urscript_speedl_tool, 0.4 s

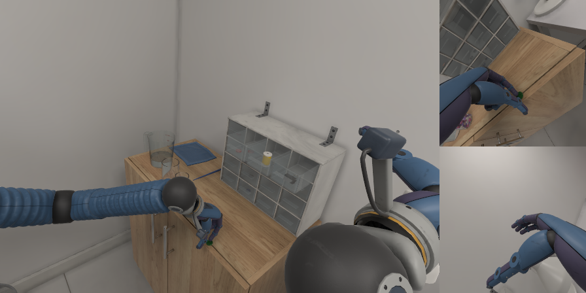R 276 112 275, 35 -17 92, 93 -7 -36, 116, tips 15 -27 139, 23 111 142, 6 111 142, -11 111 137. L 19 612 530, -3 100 -2, -75 -4 -66, 17, tips 16 -18 145, 15 -63 142, 6 -36 80, -9 -31 70. Camera 634, 5 47 88, 99 -10 0

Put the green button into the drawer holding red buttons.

speedl(in_tool([0.000, 0.000, 0.000, 0.00, 0.00, 0.00]), a=5) # right
rq_move(0) # right
set_thumb([0.000, 0.000, 0.000]) # right
set_index([0.000, 0.000, 0.000]) # right
set_middle([0.000, 0.000, 0.000]) # right
set_ring([0.000, 0.000, 0.000]) # right
speedl(in_tool([0.001, -0.029, 0.019, 0.05, 0.01, 0.00]), a=5) # left
rq_move(223) # left
set_thumb([0.000, 0.000, 0.000]) # left
set_index([0.000, 0.000, 0.000]) # left
set_middle([0.000, 0.000, 0.000]) # left
set_ring([0.000, 0.000, 0.000]) # left
